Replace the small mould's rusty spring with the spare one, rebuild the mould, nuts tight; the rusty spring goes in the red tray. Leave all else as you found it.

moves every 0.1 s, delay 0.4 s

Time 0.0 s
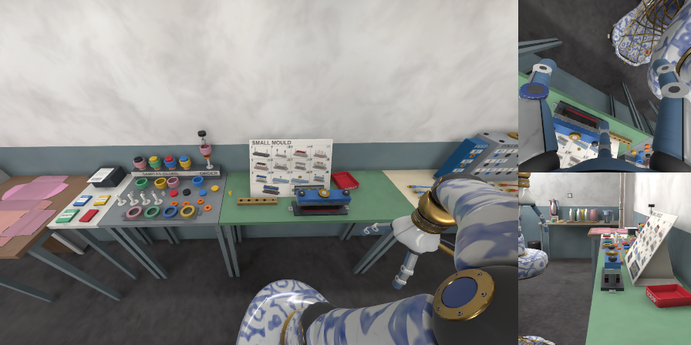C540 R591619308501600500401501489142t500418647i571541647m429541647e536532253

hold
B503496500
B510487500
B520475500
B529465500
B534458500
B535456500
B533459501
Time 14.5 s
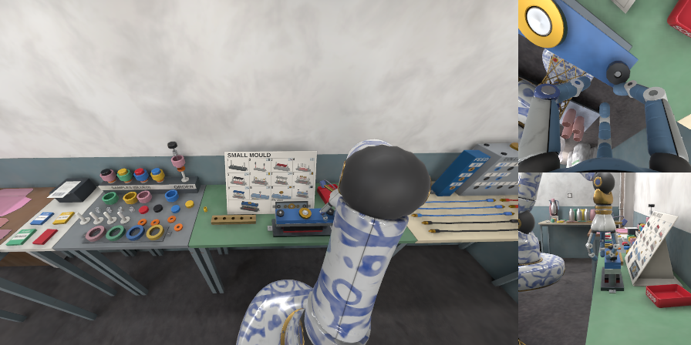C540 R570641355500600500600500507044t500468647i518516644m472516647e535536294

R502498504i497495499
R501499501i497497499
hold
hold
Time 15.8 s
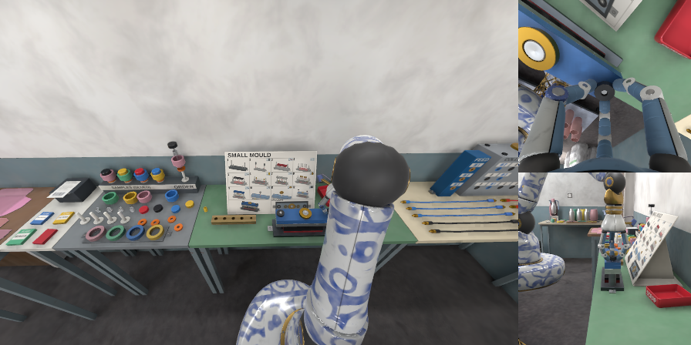C540 R570641362500600500600500509028t500478648i519511647m481511648e535538300

R500499500500495500500i478488487
R500499500500476500500
R500499500500455501500m522486486
R501500500500446501500
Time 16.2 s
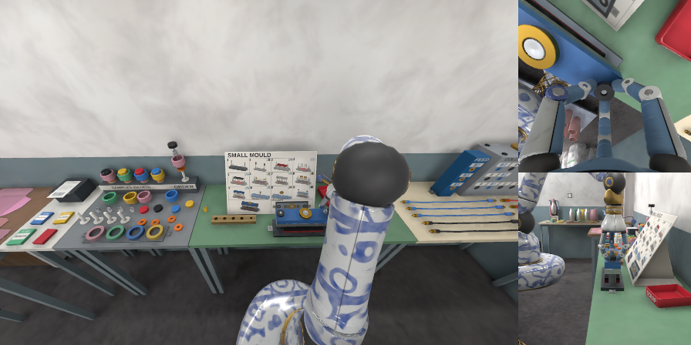C540 R570641362500600500599500511026t500479647i518510646m483510646e535539300

R501500500500444500500
R500499500501444500500
R500498500500444501500
R500497500500444501500
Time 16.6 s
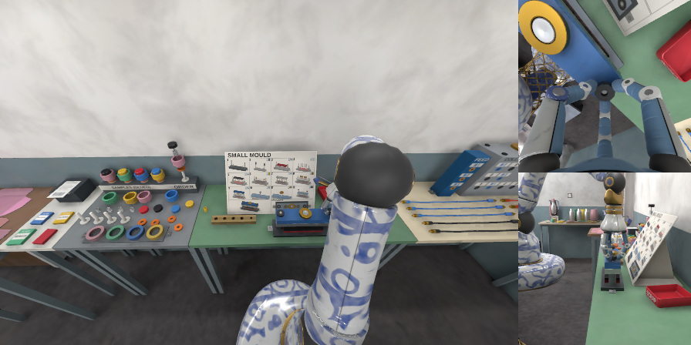C540 R570641362500600500589500545025t500479647i518510646m483511646e536538299

R500496500500448500500
R500497499500467500500
R501499500500488500500
hold
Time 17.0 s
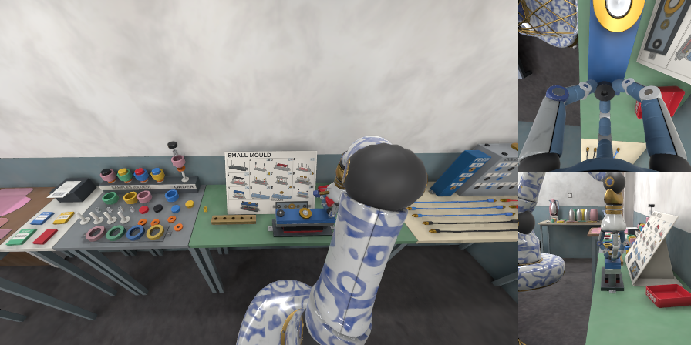C540 R570640362500600500527500596025t500479647i518510646m483511646e539538298

R500500500
R500499500500502500500
R500493500500508500500
R501487500500515500500
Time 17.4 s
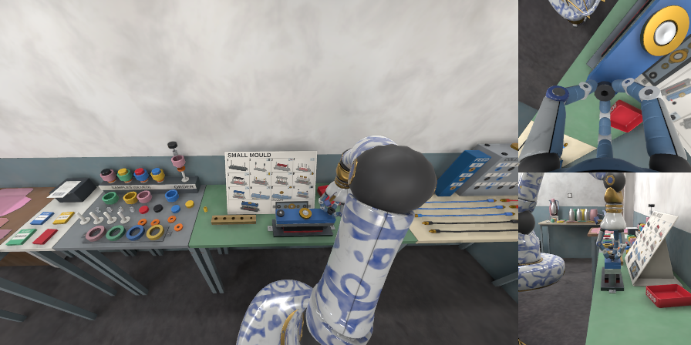C540 R570639362500600500477500597025t500479647i518510646m483511646e541538297

R505486499500522500500m521485487
R513488498500527500500
R525499496500529500500
R536512495500530500500
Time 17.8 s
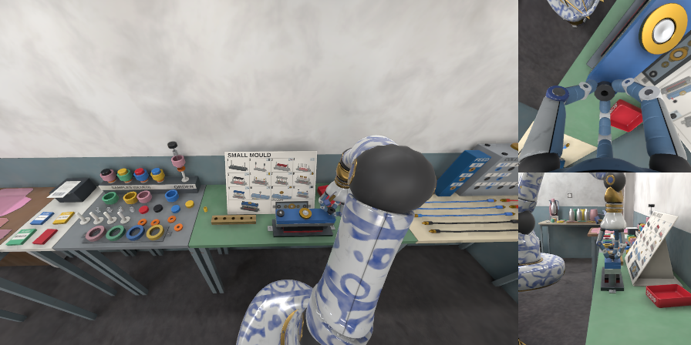C540 R570638362500600500482500598025t500479647i518510646m483511646e540538296

R541527494500530500500
R541539494500529500500
R535547494500529499500
R527550496500530499500
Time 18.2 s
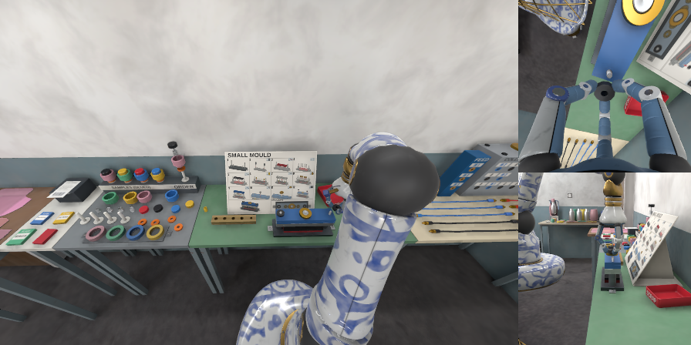C540 R576634362500600500519500598025t500479647i518510646m483510646e541537296

R515545497500530499500
R507537498500528499500
R502525499500524499500
R500516500501519500500
